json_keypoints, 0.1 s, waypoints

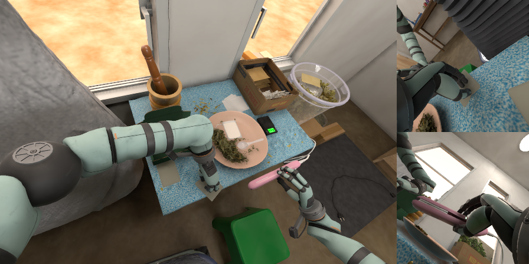R 392 -373 85, 89 39 -24, 22 11 97, 24, tips 10 20 104, 20 55 105, 4 58 104. L 435 -158 12, -1 0 -100, 92 40 -1, 12, tips 11 -29 104, 17 -54 105, 4 -53 105. Base. Head -17 30. Camera 339 -29 535, 46 -26 -85, -26 -96 15
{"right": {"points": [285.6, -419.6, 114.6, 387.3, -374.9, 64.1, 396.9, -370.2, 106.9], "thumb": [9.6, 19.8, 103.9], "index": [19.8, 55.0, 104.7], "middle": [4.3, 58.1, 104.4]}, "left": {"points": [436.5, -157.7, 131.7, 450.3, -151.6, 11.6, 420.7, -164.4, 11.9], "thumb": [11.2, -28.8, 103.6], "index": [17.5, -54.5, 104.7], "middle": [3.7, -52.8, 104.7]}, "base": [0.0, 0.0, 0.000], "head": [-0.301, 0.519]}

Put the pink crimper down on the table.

{"right": {"points": [321.8, -449.4, 157.9, 417.3, -417.1, 91.2, 429.9, -413.3, 117.7], "thumb": [13.6, 48.5, 93.8], "index": [18.2, 43.0, 100.9], "middle": [4.1, 44.2, 99.2]}, "left": {"points": [444.9, -148.7, 126.1, 457.7, -139.4, 5.9, 429.9, -158.9, 6.2], "thumb": [13.2, -26.0, 103.7], "index": [17.5, -54.0, 104.8], "middle": [3.7, -52.5, 104.7]}, "base": [1.1, 0.1, 0.000], "head": [-0.292, 0.522]}
